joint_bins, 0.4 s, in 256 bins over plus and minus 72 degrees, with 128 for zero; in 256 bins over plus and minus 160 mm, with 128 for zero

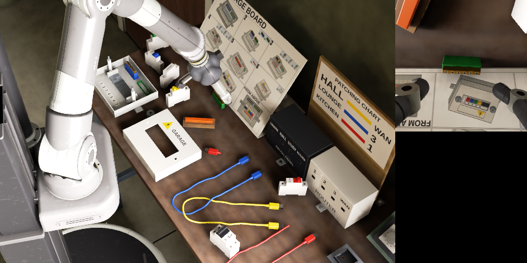R joints -63 30 -27 118 10 16 -82, 522 330 71, 37 11 -92, -29 96 0, 83, tips 0 -54 176, 30 123 158, 0 52 178, -30 124 157. Torso joints 717. Camera 188 -936 1521, 13 60 -79, 98 -20 0

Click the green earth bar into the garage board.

133 133 134 129 132 120 129 98 128 138 128 128 128 128 128 118 128 128 128 128 128
